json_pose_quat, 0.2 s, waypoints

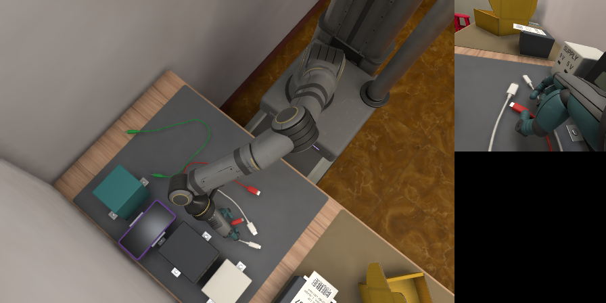R 514 79 16, -44 24 -87, 49 87 0, 14, tips 14 21 90, 14 58 91, 5 37 62. Base. Camera 649 143 1158, -24 -18 -96, -64 77 1
{"arm": {"position": [0.514, 0.079, 0.016], "rotation": [0.250, -0.242, -0.935, -0.066], "gripper": 0.014, "thumb": [0.014, 0.021, 0.090], "index": [0.014, 0.058, 0.091], "middle": [0.005, 0.037, 0.062]}, "base": [0.000, 0.000, 0.000]}

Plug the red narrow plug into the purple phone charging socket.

{"arm": {"position": [0.507, 0.083, 0.003], "rotation": [0.249, -0.253, -0.932, -0.068], "thumb": [0.014, 0.020, 0.090]}}
